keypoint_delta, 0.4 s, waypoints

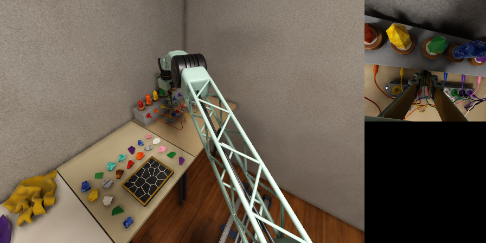R -103 669 1068, 3 98 19, 58 -17 80, 11. Base. Head -2 40. Camera 775, 0 64 77, 100 0 0

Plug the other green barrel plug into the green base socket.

R490501507505497512492501495 B500500500
